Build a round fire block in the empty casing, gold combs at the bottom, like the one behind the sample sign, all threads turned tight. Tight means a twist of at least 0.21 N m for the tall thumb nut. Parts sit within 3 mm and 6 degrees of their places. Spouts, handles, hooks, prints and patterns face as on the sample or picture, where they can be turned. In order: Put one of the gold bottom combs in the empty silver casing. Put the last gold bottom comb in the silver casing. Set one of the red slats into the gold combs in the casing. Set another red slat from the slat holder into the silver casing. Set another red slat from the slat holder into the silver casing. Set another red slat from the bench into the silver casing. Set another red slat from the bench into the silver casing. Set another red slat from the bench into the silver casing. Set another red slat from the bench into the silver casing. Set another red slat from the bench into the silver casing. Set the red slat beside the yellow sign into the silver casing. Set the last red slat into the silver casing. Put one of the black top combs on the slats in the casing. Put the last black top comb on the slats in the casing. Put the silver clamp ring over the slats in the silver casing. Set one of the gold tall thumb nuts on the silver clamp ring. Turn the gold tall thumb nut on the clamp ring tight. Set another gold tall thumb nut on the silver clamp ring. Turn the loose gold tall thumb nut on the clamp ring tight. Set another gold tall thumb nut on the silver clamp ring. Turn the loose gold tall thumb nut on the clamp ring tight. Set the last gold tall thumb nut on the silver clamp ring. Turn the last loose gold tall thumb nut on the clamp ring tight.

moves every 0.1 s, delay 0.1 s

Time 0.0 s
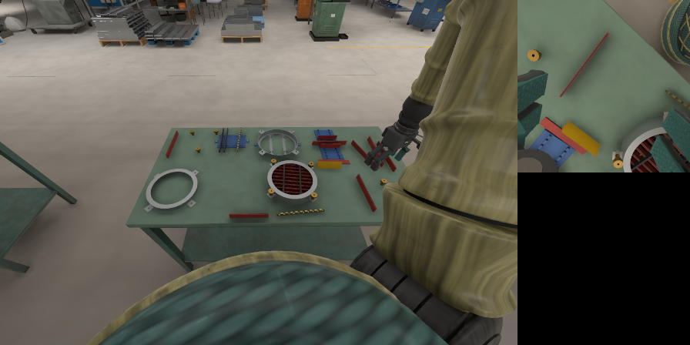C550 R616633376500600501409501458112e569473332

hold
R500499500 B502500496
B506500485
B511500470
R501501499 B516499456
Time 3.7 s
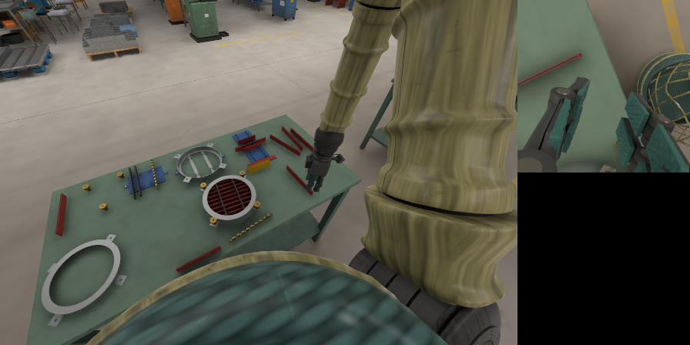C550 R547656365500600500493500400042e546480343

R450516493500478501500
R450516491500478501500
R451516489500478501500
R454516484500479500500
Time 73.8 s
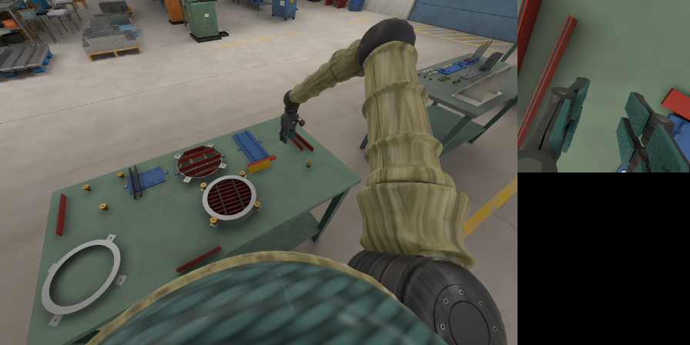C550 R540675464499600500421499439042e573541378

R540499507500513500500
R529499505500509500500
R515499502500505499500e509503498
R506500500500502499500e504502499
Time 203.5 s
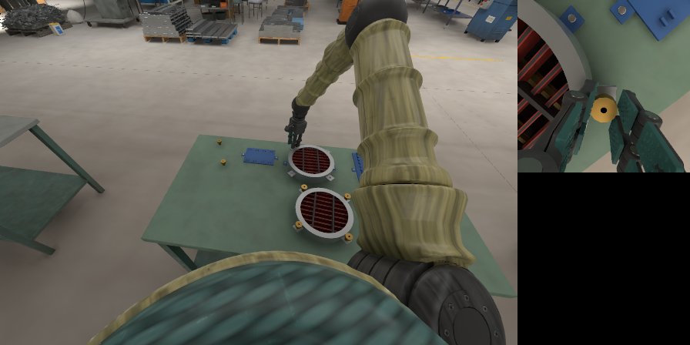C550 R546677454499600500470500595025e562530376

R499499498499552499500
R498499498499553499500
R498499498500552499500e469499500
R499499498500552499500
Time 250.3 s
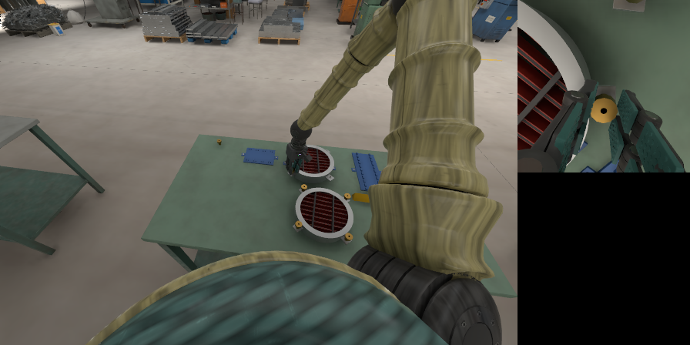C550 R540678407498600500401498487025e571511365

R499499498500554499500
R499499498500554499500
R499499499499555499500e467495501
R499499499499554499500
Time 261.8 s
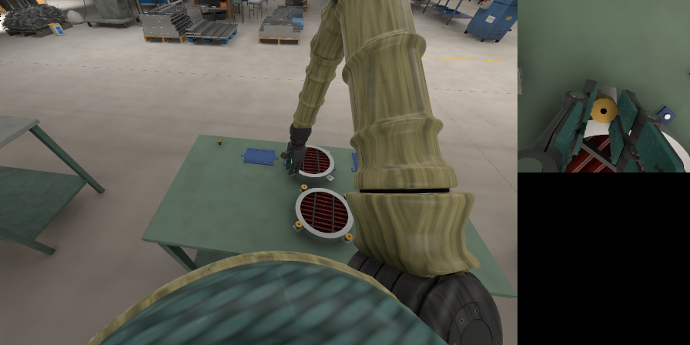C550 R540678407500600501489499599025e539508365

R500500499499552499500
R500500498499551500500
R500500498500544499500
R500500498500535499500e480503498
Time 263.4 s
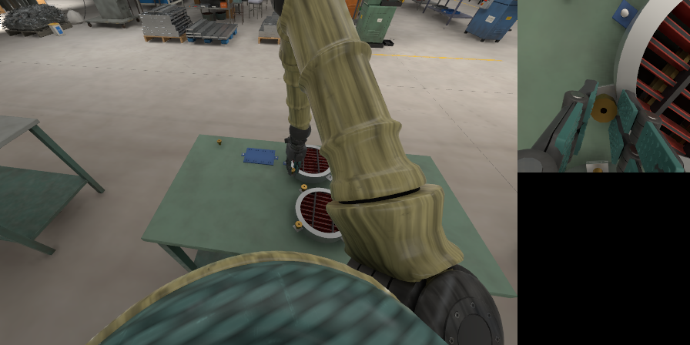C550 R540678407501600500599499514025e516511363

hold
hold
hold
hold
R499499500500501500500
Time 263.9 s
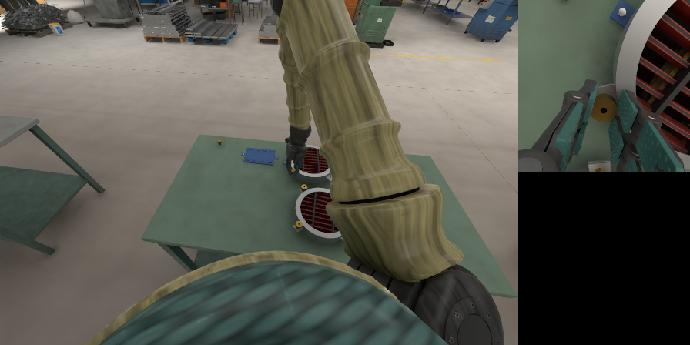C550 R540678407500600500599499515024e516511363

R499499500500503500500
hold
hold
R500499500500502500510
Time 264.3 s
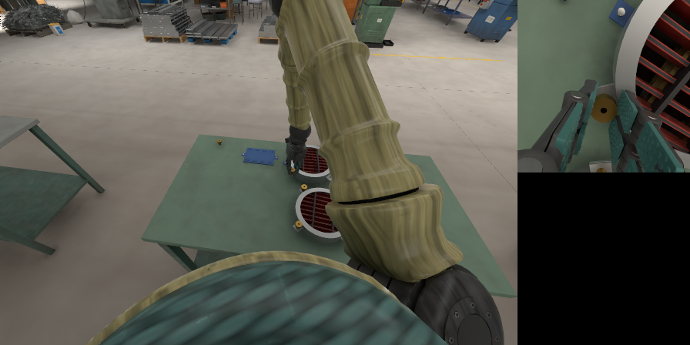C550 R540678407500600500599500514024e516511363

hold
hold
R499500499
R499499499
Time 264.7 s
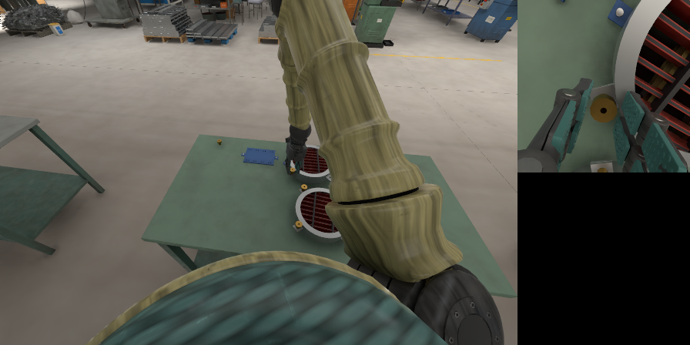C550 R540678407500600500599500512035e516511363

R500493499
R499487501500499500500
R490484506500494500500
R480485512500488500513
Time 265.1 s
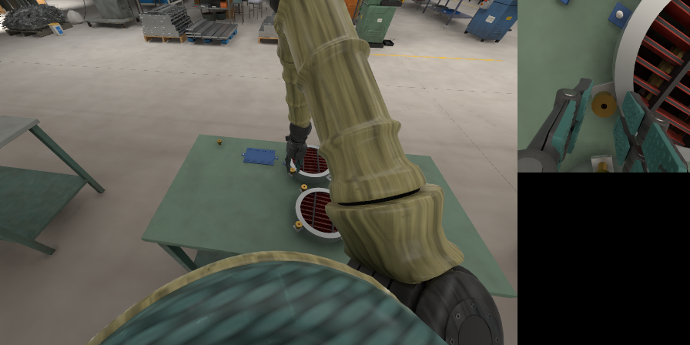C550 R538673408500600500599500516035e513508361

R469491520500481500500
R460498525500475500500
R457501527500473500500
R456500528500473500500
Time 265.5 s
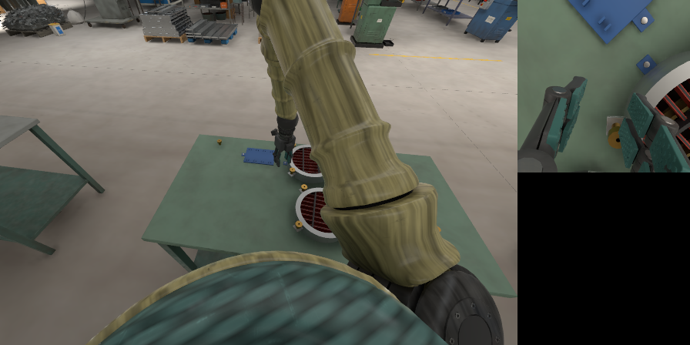C550 R522671418501600500587500548048e504511358

R457500528500473500500
R457499527501473500500
R457500527501473501500
R457500528500472501500
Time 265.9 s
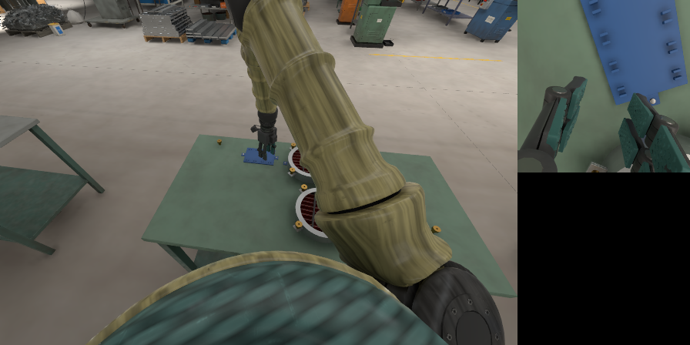C550 R503671430501600500560499580048e497517359

R457500528500472501500e495516507
R458500527500473500500e496517507
R457499528501473500500
R457500528501473501500
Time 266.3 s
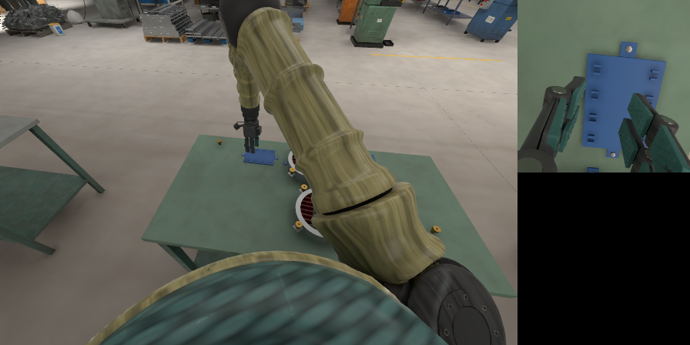C550 R486671441501600500527500596048e495523361

R456500528500473501500
R456500528500473501500
R457500528501473501500
R457500528501472501500
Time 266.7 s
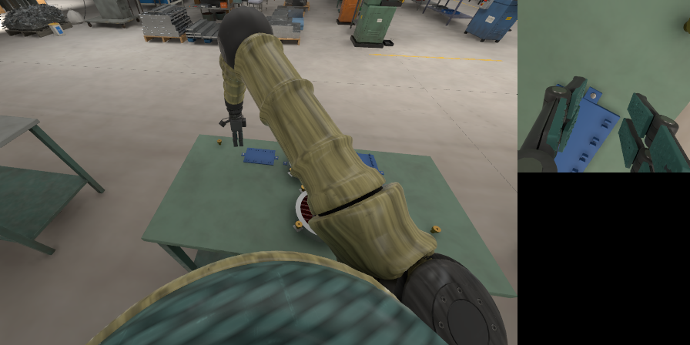C550 R466671453500600500485500599048e492534365

R457500527500472500500
R457500527500473500500
R459501527501475501500
R463502524501477501500
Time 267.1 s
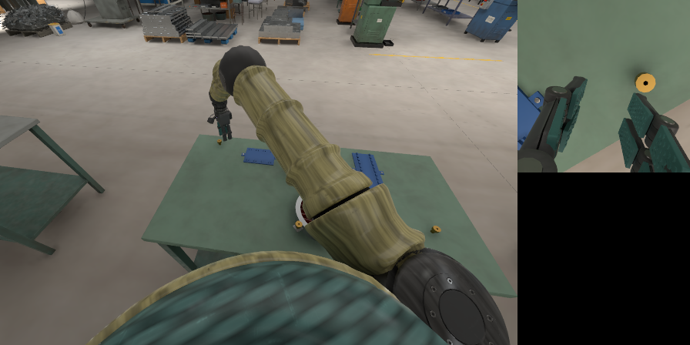C550 R447671465501600500446501584048e489551369

R474505516501484501500
R486509509501491501500
R495507504
hold
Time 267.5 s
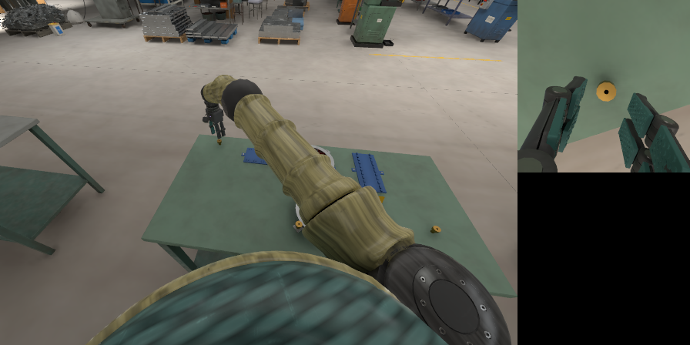C550 R438674471500600500429500570048e488572370

R500499499500500500500
hold
hold
hold
hold
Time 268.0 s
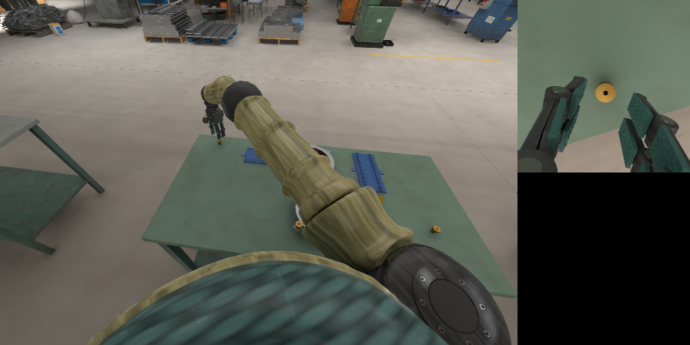C550 R438674471500600500429500570048e488572370

R499508500500500500494
R498518501500499501500
R498524501
R499523501500499500500
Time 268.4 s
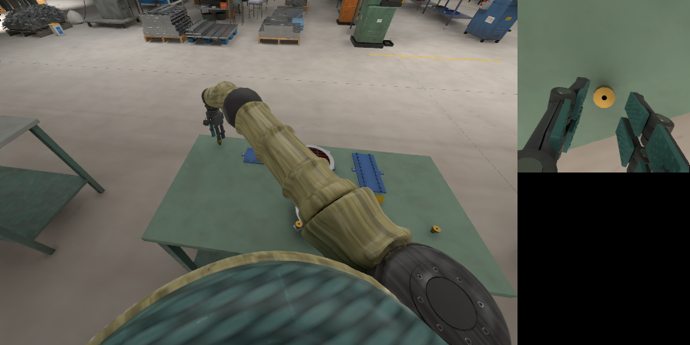C550 R437679471500600500428500570042e488577371

R500519499
R500512499
R500505500
hold
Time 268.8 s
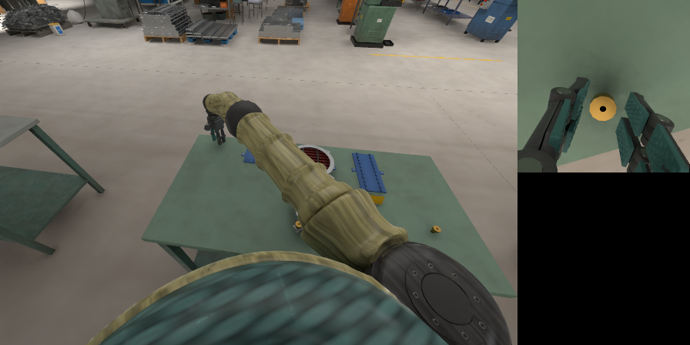C550 R437686471500600500428500569042e488586371

hold
R499499500501500500460
R499499500500500500460
R500499499500500500462
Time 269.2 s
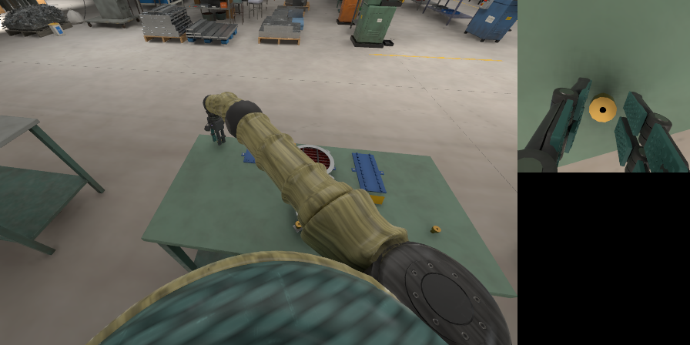C550 R437686471500600500428500569025e488586371

hold
hold
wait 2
R500501500
hold
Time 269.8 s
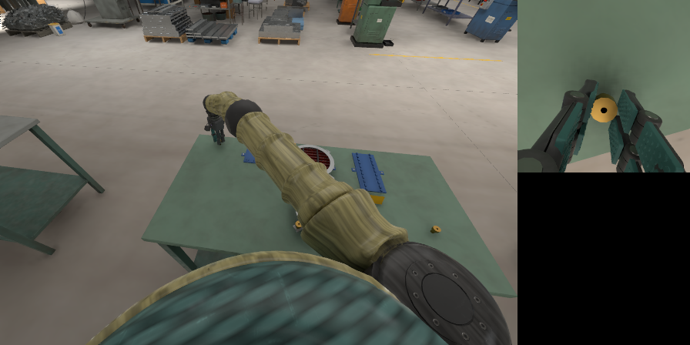C550 R437686471500600501428499569025e488586371

hold
R500495499
R501487497
R502477489
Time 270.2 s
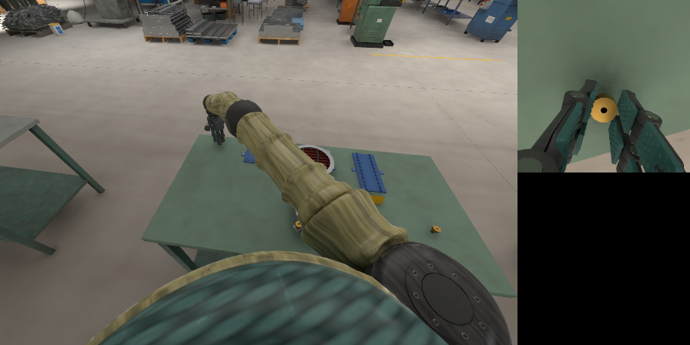C550 R437685471500600501428499569025e488581370

R504470479
R507464470500499500500
R512463467499497500500
R524472469499492500500
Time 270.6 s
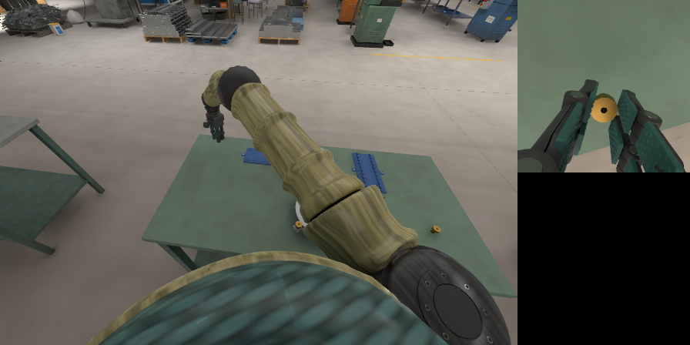C550 R440672461499600502427498568025e487550367

R538484473499486500500
R546494478499482500500
R549498480499480499500
R548500480499480499500
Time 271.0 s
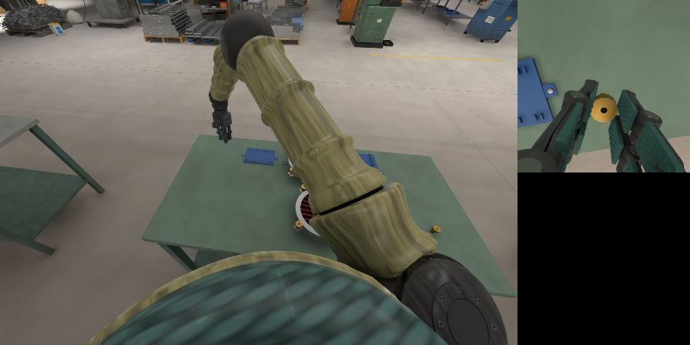C550 R454666451499600502416498554025e495533366

R549499481499480499500
R549499481499480500500
R549500481499480500500e544480504
R549500481499480499500e544482503
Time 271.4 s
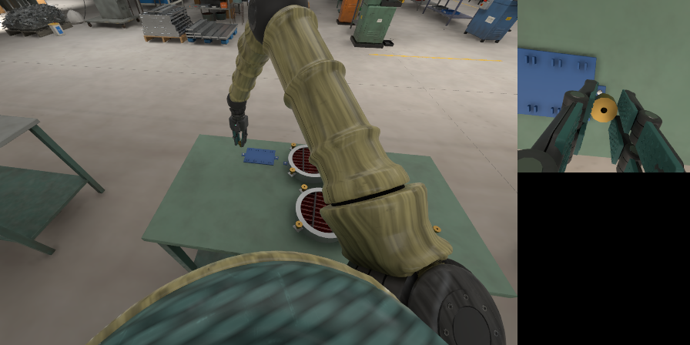C550 R476666443499600501403499526025e511521367

R549499480499480499500e543483501
R548499480500480500500e542484499
R548499480500480500500e542486498
R548499481499481499500
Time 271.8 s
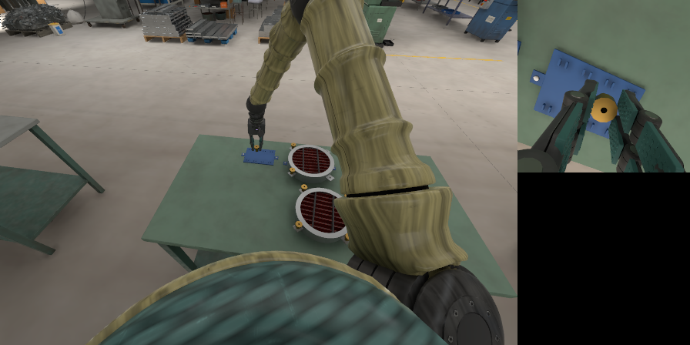C550 R500666434499600501400499491025e535512368

R548500481499481499500
R548500481500480500500
R548499481500480500500
R548499480500480500500
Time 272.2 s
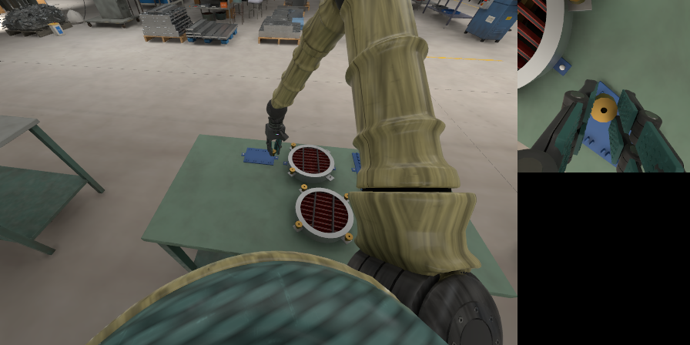C550 R522666426499600500408499462025e554508366

R548499480500481500500
R548499480500481499500
R549499481500480499500
R547499481499480500500
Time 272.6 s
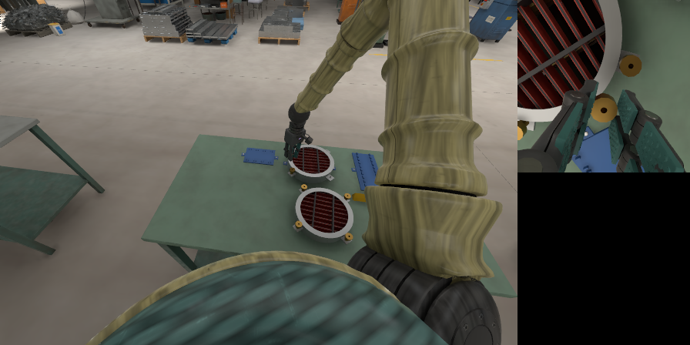C550 R541666418499600501421500439025e569505362

R548500480499480500500e550500484
R549500480500480499500e548500482
R548499480500481499500
R547499481500481500500
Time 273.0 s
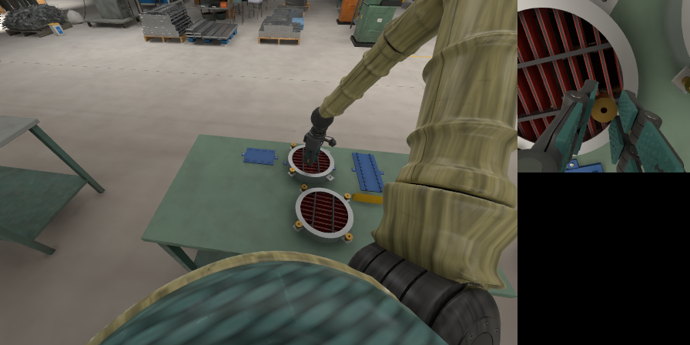C550 R562666410499600500443500418025e591505355

R546500481500481500500
R540506483500483499500
R532512487500487499500
R519515493500492499500
